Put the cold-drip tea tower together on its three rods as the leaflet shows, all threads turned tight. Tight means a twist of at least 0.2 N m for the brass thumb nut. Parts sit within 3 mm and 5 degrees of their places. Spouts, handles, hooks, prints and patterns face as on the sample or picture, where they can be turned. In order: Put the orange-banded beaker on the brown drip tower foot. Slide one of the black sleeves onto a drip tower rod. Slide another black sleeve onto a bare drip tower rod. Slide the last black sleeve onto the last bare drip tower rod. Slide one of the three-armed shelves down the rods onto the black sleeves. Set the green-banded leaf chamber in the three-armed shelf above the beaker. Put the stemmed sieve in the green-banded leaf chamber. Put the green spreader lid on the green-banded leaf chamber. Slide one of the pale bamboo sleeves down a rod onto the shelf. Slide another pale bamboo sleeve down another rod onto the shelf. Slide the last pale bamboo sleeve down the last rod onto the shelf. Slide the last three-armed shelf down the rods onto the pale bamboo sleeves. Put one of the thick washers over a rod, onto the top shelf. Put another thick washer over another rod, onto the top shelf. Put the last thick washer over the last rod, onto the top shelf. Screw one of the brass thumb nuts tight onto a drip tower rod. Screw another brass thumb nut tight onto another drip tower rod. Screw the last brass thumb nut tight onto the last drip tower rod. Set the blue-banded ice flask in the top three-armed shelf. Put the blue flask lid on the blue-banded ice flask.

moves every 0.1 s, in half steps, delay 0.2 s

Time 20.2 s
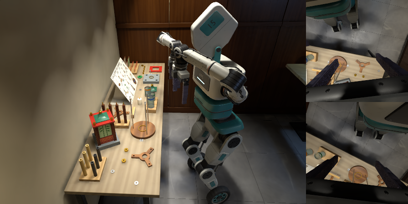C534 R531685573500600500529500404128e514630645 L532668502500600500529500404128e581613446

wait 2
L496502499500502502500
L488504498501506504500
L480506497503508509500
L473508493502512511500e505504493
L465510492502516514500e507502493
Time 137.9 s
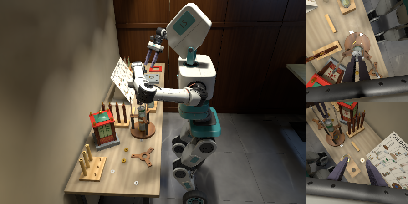C534 R484677628462586467434500575061e559657692 L471705541500600500595500468010e487639467

hold
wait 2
L500502500
L500506500
L500508500
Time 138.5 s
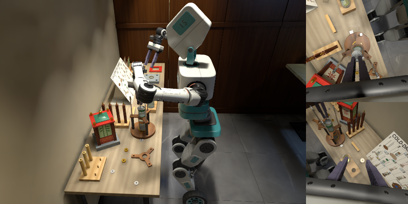C534 R484677628462586467434500575061e559657692 L471705541500600500595500468010e487639467

L500508500
L500510500
hold
L500508500
hold
L502508500
L502506500
L500506498
hold
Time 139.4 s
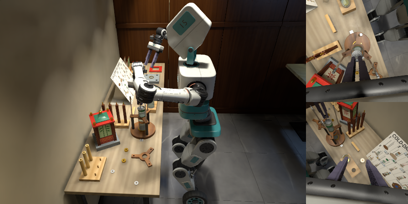C534 R484677628462586467434500575061e559657692 L471705541499600500595500469010e487639467

L498508498
L498508500
L498508502
hold
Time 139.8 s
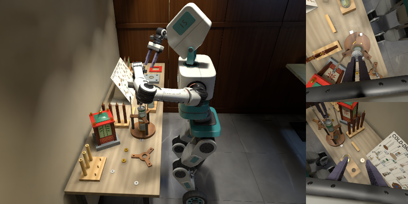C534 R484677628462586467434500575061e559657692 L471705541500600500595500468010e487639467

hold
L500506502
L502506502
L504508503
L504508501
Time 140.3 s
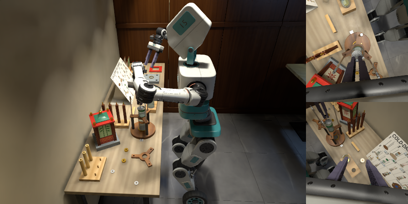C534 R484677628462586467434500575061e559657692 L471705541500600500595500469010e487639468

L505506497
L505506497
L505508495
L503508494
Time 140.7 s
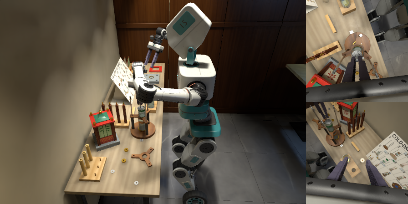C534 R484677628462586467434500575061e559657692 L472705541499600500595501469010e487639467

L499508494
L497508495
hold
L496508497
